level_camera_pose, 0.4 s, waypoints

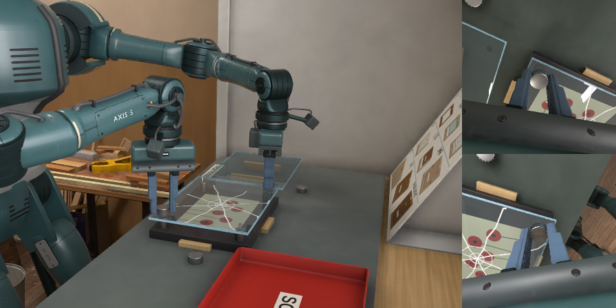R -117 358 870, -1 100 0, -98 -1 -22, 24. L 89 360 1023, -1 100 1, -10 0 -100, 24. Base. Camera 431, 1 28 96, 100 -2 0
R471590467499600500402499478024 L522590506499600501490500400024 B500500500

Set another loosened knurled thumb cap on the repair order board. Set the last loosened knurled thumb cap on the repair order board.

R471590467498600500461500408000 L522590506499600501575501434000
